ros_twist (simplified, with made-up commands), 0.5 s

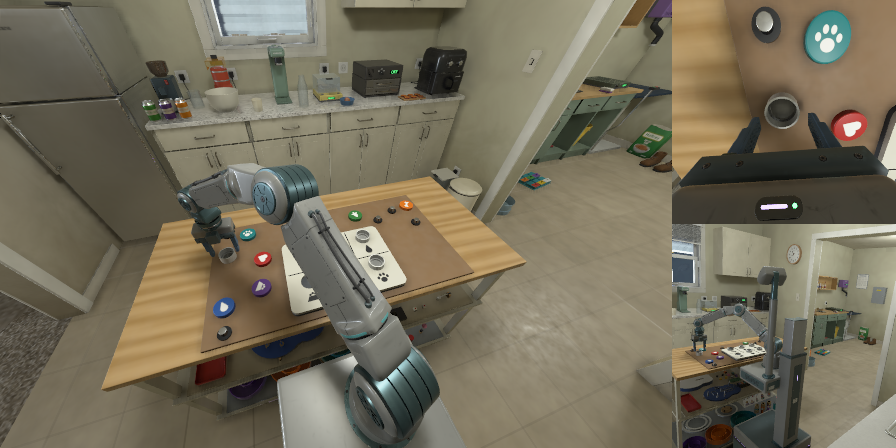R 587 336 60, -1 0 -100, -2 -100 0, 68. Base. Camera 2 125 650, 69 -22 -69, -30 -95 0

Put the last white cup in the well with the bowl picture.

twist: {linear: {x: 0.011, y: 0.003, z: 0.001}, angular: {x: 0.00, y: 0.00, z: 0.00}}
gripper: {position: 0.068}
cmd_vel: {linear: {x: 0.000, y: 0.000}, angular: {z: 0.000}}
